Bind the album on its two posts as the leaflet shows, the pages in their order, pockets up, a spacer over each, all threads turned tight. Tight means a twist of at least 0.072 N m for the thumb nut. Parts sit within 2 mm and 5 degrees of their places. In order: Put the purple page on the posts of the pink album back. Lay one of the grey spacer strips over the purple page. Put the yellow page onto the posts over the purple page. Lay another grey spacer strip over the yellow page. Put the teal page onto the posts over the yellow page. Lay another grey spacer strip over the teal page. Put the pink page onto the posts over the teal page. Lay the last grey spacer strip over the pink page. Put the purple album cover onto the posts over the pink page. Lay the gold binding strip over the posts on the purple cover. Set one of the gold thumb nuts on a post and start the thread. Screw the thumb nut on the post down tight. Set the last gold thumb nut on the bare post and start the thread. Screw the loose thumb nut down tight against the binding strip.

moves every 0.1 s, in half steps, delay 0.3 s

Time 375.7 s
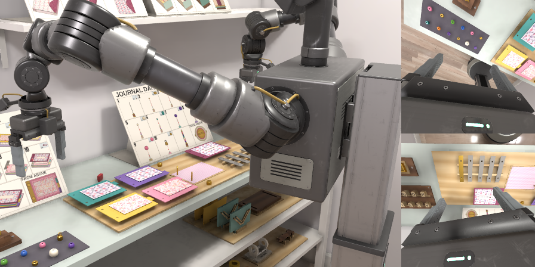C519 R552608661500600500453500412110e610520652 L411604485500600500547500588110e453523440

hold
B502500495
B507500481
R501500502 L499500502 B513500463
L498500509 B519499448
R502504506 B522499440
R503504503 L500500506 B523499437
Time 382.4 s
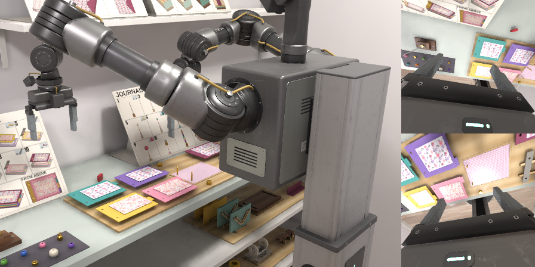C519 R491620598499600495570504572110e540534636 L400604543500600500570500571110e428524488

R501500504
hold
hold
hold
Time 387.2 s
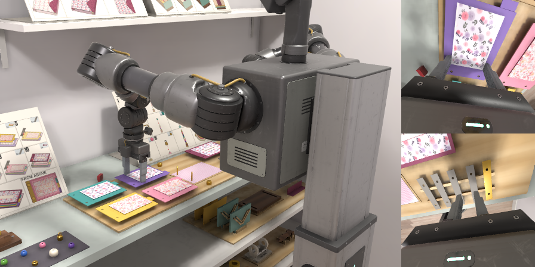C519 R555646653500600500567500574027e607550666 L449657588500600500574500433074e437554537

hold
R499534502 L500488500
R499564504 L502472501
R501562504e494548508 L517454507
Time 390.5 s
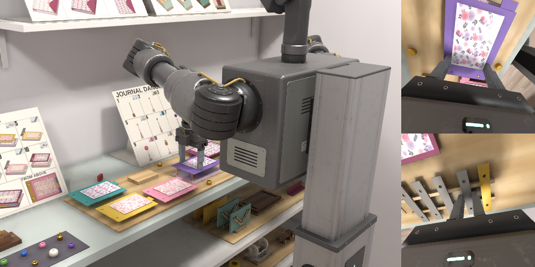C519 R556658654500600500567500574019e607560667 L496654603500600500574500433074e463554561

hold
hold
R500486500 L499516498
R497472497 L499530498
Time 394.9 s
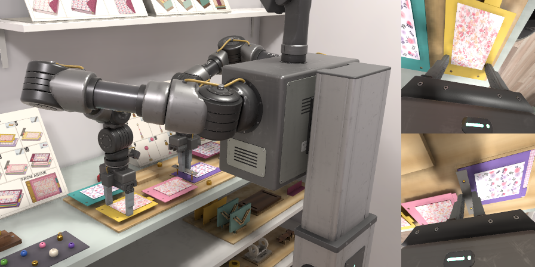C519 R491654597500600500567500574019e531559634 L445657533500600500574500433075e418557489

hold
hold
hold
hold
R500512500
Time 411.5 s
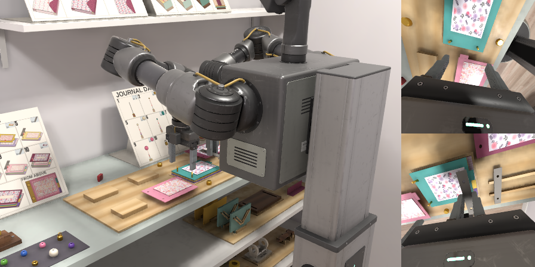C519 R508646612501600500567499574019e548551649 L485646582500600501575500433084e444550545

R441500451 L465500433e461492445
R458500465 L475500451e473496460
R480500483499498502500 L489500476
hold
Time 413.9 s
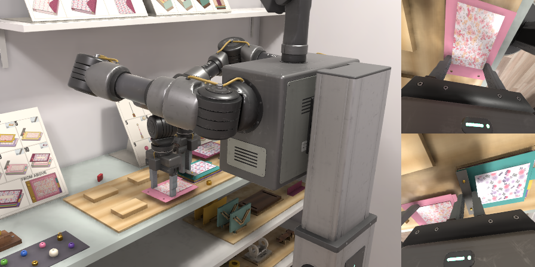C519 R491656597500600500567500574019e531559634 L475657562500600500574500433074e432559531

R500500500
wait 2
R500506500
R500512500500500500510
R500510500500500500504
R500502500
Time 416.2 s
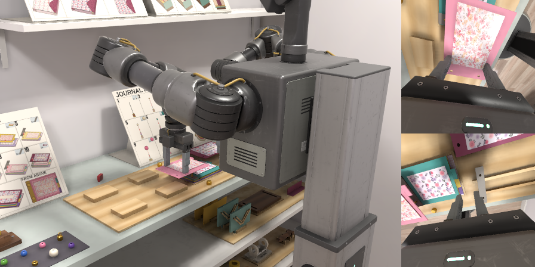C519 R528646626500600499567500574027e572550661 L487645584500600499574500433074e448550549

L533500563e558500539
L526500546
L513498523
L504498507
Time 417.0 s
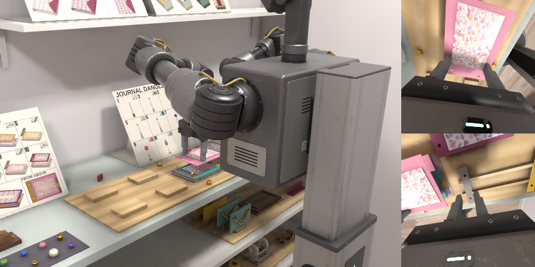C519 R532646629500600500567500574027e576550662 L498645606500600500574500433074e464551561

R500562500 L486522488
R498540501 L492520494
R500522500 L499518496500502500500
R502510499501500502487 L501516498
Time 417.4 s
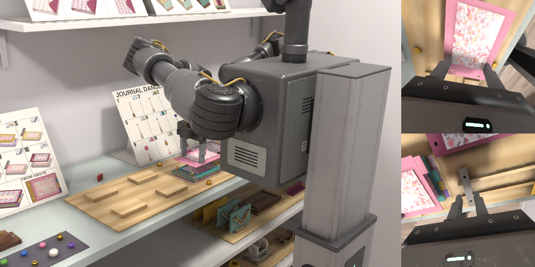C519 R532655629501600500567500574027e574558663 L496648604500600500575500433074e462553560

R501504498 L502516499
L500516500
L500518500
L500516500
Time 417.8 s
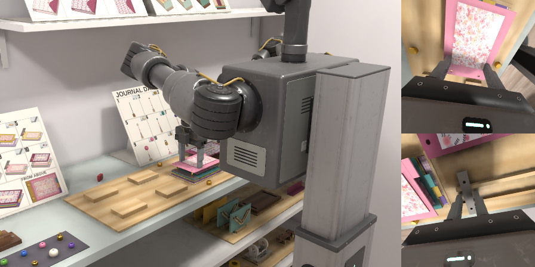C519 R532658629500600500567500574020e574560663 L496652603500600500574500433074e461556560

L500510500
hold
hold
hold
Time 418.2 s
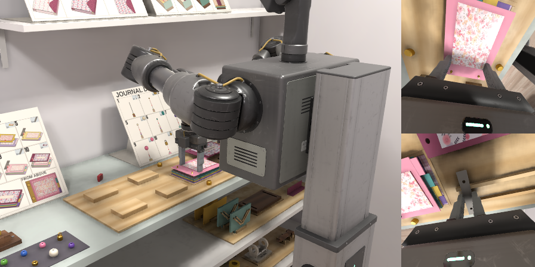C519 R532658629500600500567500574019e574560663 L496654603500600499574499433074e462558561

hold
hold
hold
L498500501
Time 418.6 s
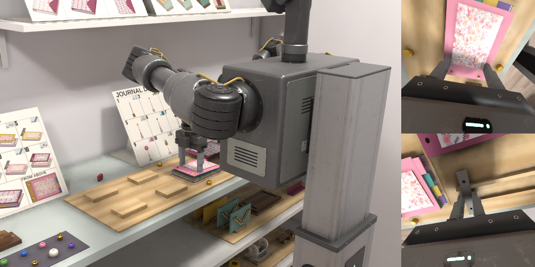C519 R532658629500600500567500574019e574560663 L496654603500600499574499433074e462558561

L498494501
hold
L500500500
L500506500
L500510500
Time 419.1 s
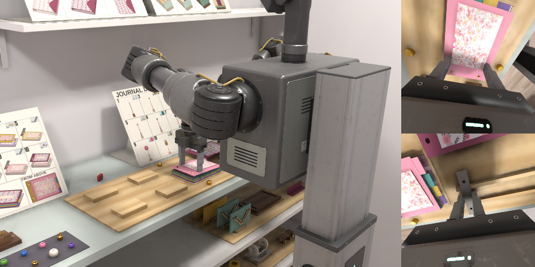C519 R532658629500600500567500574019e574560663 L495654603500600500574500433074e461557560

hold
hold
L499504498
hold
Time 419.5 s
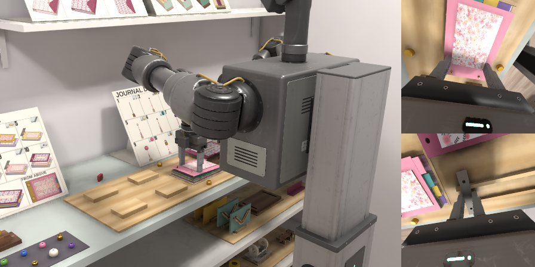C519 R532658629500600500567500574019e574560663 L496655603500600500574500433074e462558560

hold
L499504498
L499508498498500501510
hold
L500502500
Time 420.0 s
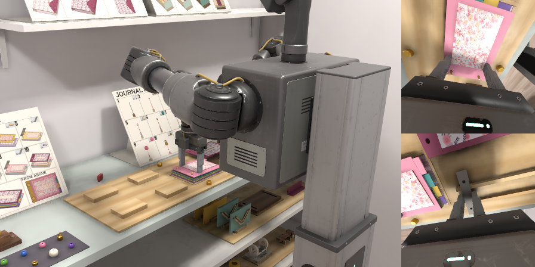C519 R532658629500600500567500574019e574560663 L496655603500600501574500433074e461559560

hold
hold
L500498500
R500498500 L500494500
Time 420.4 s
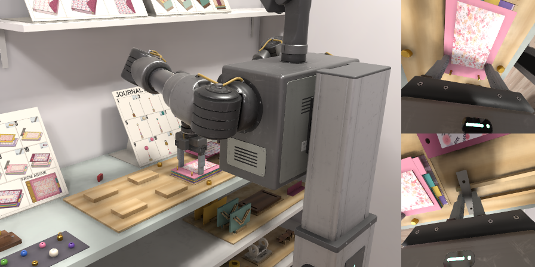C519 R532658629500600500567500574019e574560663 L496656603500600500574500433084e462559560

R500488500 L500482500
R498472499 L498468494500502500460
R486452488 L494458473500518500460
R470442476e468450483 L486456448500536500460e470452469
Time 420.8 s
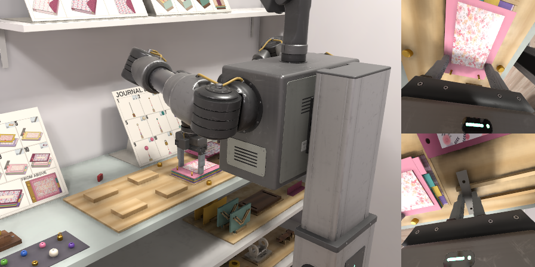C519 R532658629500600500567500574019e574560663 L496654603500600500574500433084e461558560

R446454458 L481470429500546500460e457458461
R427472445 L478486419500548500464e454470457
R419488439 L477496417500548500500e451482456
R418498441 L477500417499546498500e455482455
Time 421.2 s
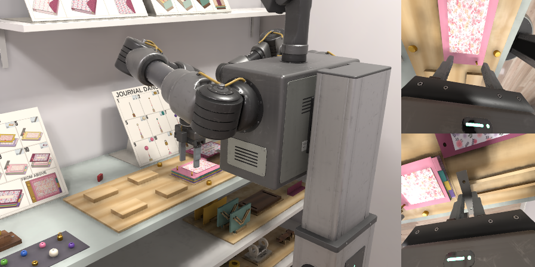C519 R526647624500600500567500574019e568551659 L494646594500600500558500418051e455550555

R417500439 L479500416498548499500e458486456
R421500438 L479500416498546501500
R421500438 L479500416500546500500
R422500442 L478500421500546500500
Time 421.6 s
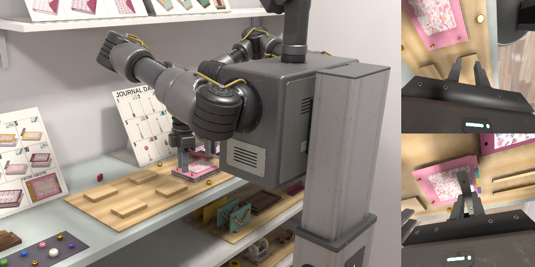C519 R509646611501600500567500574019e549551649 L489646576500600500526500403030e446546545

R436500454500498500500 L482500432498548501500
R457500469 L487500450498544501500
R481500485 L494500475498528501500
R494500495 L500500494
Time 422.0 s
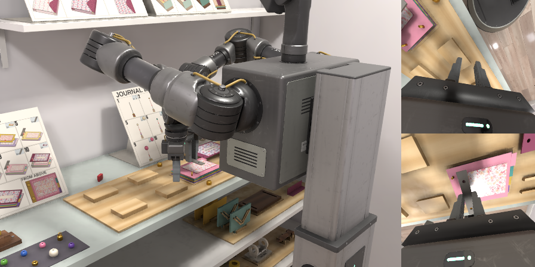C519 R493646599501600500567500574019e534552637 L484646560500600501491501400030e438545536

hold
hold
hold
hold
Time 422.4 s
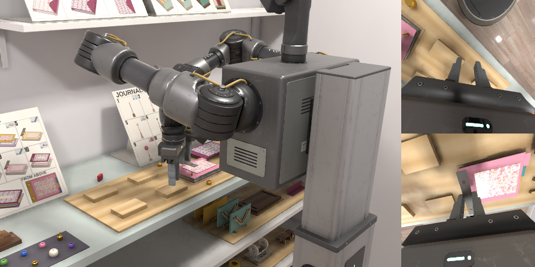C519 R490646597500600500567500574019e532553634 L484646556500600500479500402030e437545534

R502514499
R502528499500502500500
R500528500
R498522501
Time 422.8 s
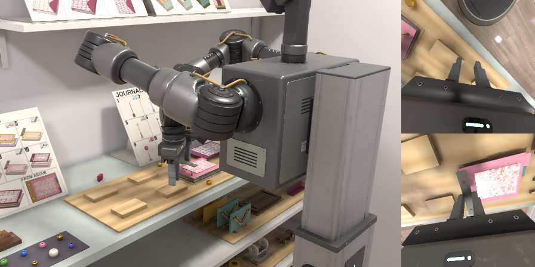C519 R491648597501600500567500574019e532553634 L484646556500600500479500402030e437545534

R500518500
R502518499
R502518499
R500516500
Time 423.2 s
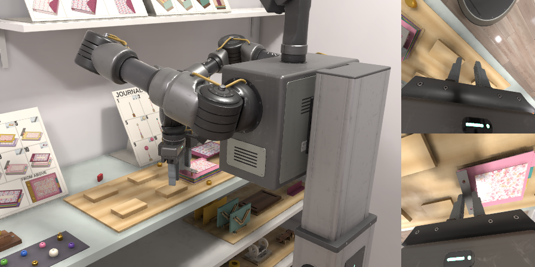C519 R490652597501600500567500574019e531557634 L484646556500600500479500402030e437545534

R500510500
hold
hold
R500498500
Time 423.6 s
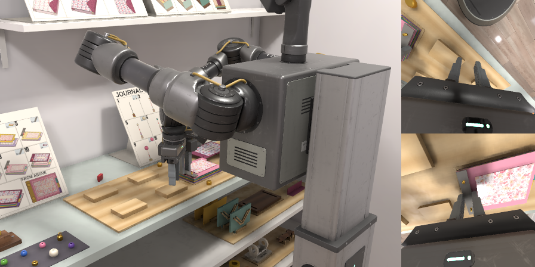C519 R491656597501600500567500574019e531560634 L484646556500600500479500402030e437545534

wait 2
R500500500500500500510
R500502500500500500504
hold
R500500500
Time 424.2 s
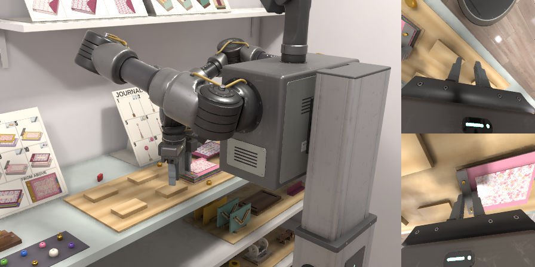C519 R491656597501600500567500574023e531560634 L484646556500600500479500402030e437545534

R500490500
R501474502
R506462515500486500540
R516456539500462500540e530454524
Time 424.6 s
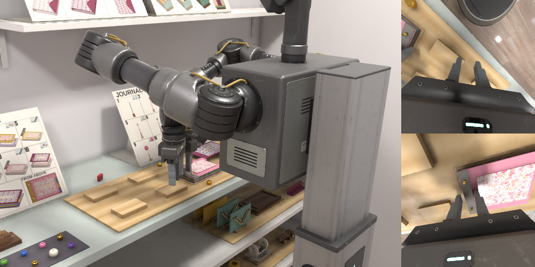C519 R490656597501600500567500574023e531559634 L484646556500600500479500402030e437545534

R523462564500446500540e544452535
R529478583500440500540e552464543
R534492592500438500540e557474545 L500498500
R534498594498440501540
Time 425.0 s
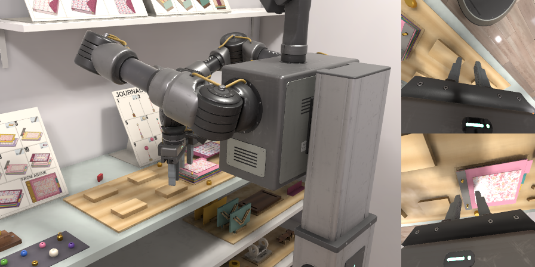C519 R492648603500600500553500585047e536551638 L484646556500600500479500402030e437545534

R534500592500440500527
R534500594500438500500
R534500592500438500500
R534498594500440500500
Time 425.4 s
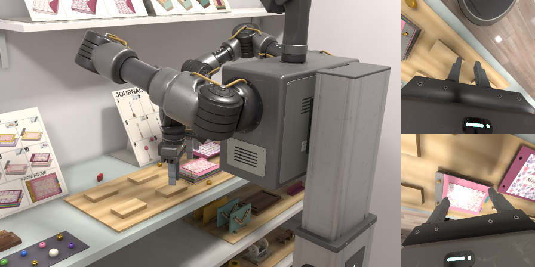C519 R499646622500600499511500599105e549547648 L484646556500600500479500402030e437545534

R534500594500440500500
R534500592500440500500e547502526
R528500581500438500500e543514525
R523500562500438500500e533518519
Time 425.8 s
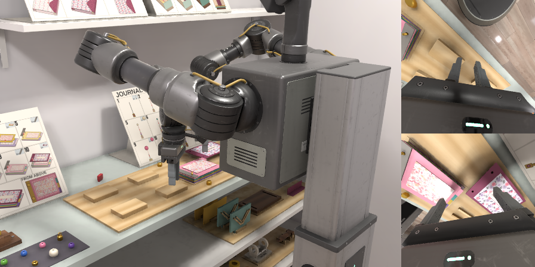C519 R506646642500600500467501594110e559545654 L484646556500600500479500402030e437545534

R515500537500452500500e517508509
R506500515502476499500
hold
hold
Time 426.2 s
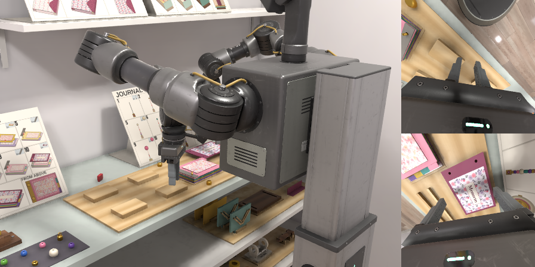C519 R512646658500600499428501569110e566547658 L484646556500600500479500402030e437545534

hold
R500514500504500507500
R501526498510500512500
R501532498510500512500
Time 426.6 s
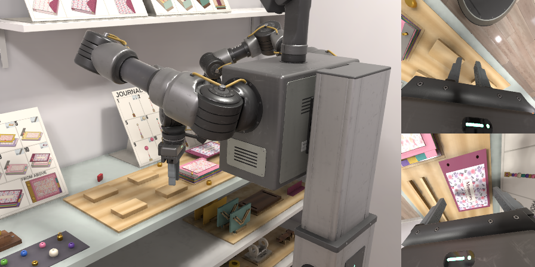C519 R512646658501600500426500567110e566547658 L484646556500600500479500402030e437545534

R499528498507500508500
R499530498504500505500
R500532500
R500526500
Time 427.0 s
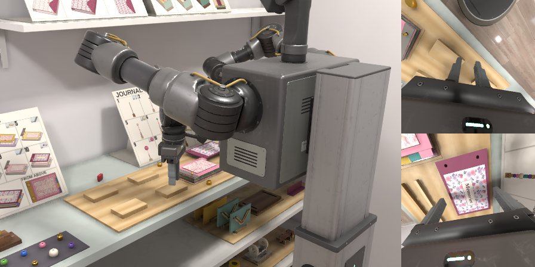C519 R512652658493600506426491567110e569551660 L484646556500600500479500402030e437545534

R500520500
R499510502
R497502503
R495500504
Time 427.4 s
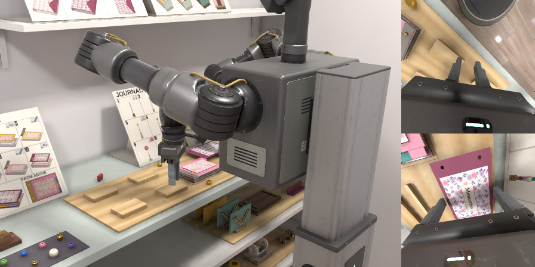C519 R512657658492599507426490566110e569555660 L484646556500600500479500402030e437545534

R497500503499500498500
R497502503497500497500
R496502501496500495500
R496502501496500495500
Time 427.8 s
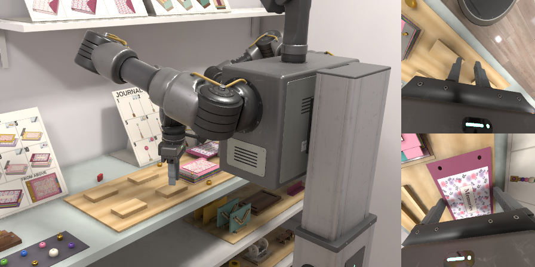C519 R512658659492599507426490567110e568555660 L484646556500600500479500402030e437545534

R498502501496500495500
R501502502
hold
hold
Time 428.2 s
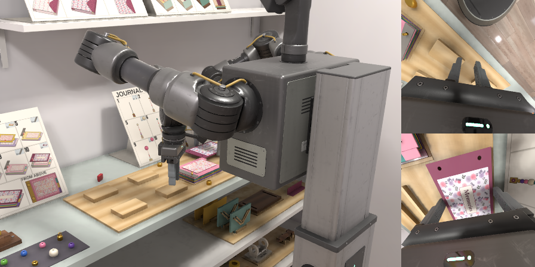C519 R511658659496600504426494567110e565556659 L484646556500600500479500402030e437545534

R500500500500500500490
hold
hold
hold
hold
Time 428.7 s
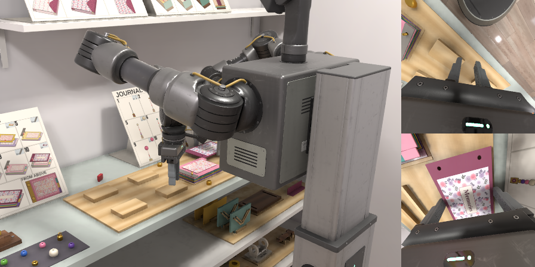C519 R511659660497600503426495567110e565556659 L484646556500600500479500402030e437545534

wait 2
R502486499496500495500
R501472496491500492500
R498454480
R496444457
R493454427
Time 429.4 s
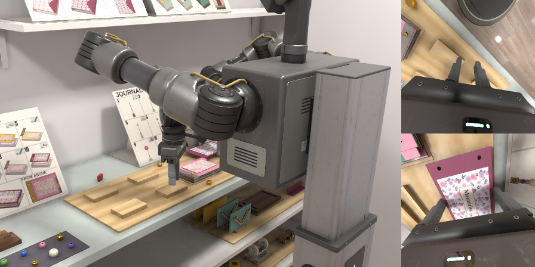C519 R511657659499600502426498567109e564554658 L484646556500600500479500402030e437545534

R491474400
R489490386e462486478
R488496389
R489498393
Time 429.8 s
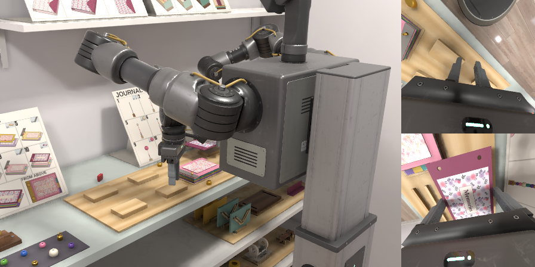C519 R510647648500600500426500567109e562548656 L484646556500600500479500402030e437545534

R490500403
R492500423
R494500443
R498500471
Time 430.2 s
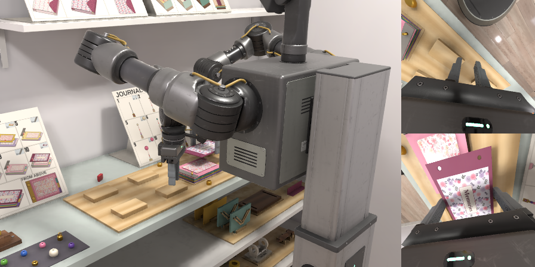C519 R507647623500600500426500567109e553547651 L484646556500600500479500402030e437545534

hold
R502500499
hold
R497500497
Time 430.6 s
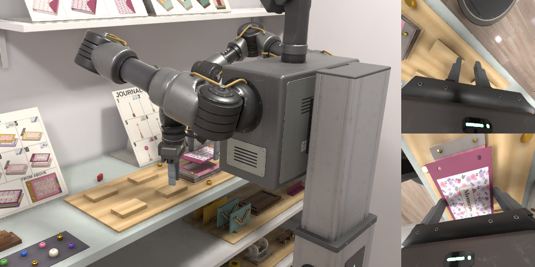C519 R506647615500600500426500567109e549547648 L484646556500600500479500402030e437545534

R485506484504500501500
R472512471509500502500
R476514474511500503500
R485512486
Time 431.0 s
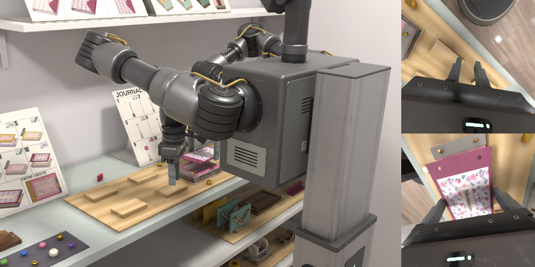C519 R506647614500600501426499567109e547548647 L484646556500600500479500402030e437545534

R496514495502500501500
R501516502
R502518501
R500516500
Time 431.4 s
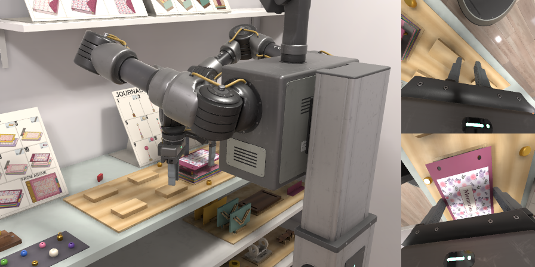C519 R502650610499600506426495567109e541550642 L483646556500600500479500402030e437545534

R498514499
R500514500
hold
hold
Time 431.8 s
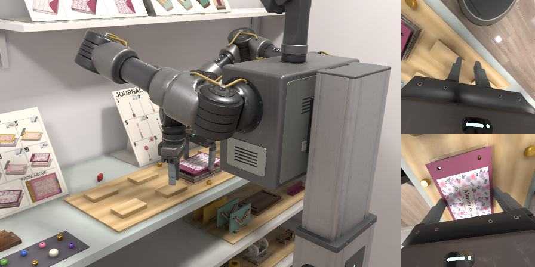C519 R502653610498600506426495567109e540553642 L484646556500600500479500402030e437545534

hold
hold
hold
R500500500500500500510
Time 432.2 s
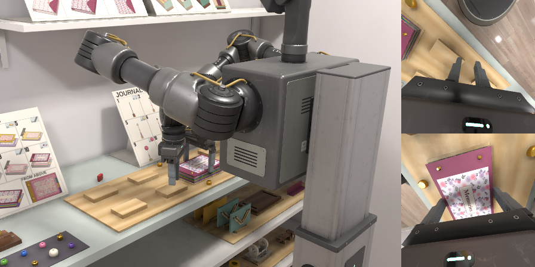C519 R502655610498600506426495567109e540554643 L484646556500600500479500402030e437545534

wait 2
R498500499
R494500500
R494498500502500501500
R496498499503500503500
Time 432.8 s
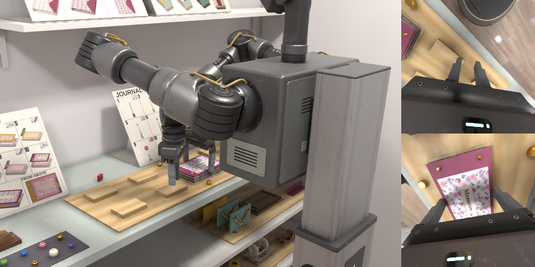C519 R502655610498600506426495567110e540554642 L484646556500600500479500402030e437545534

R496496499504500505500
R496496501504500505500
R500496500504500505500
R506496498
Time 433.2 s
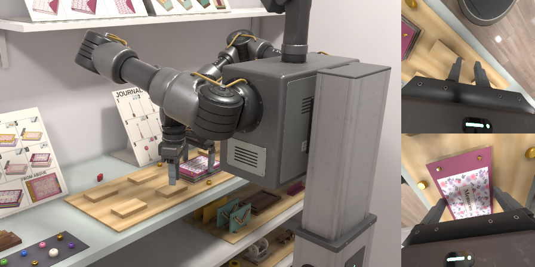C519 R501655610497600507426493567110e539553642 L484646556500600500479500402030e437545534

R508496498
R506494498
R502490499499500498500
R502486499497500497500
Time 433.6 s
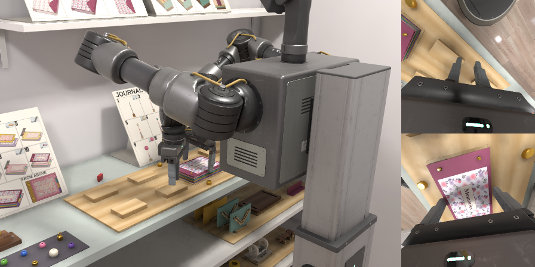C519 R502654610495599509426490566110e540553642 L484646556500600500479500402030e437545534

R500486500497500497500
hold
hold
R500498500498500499500
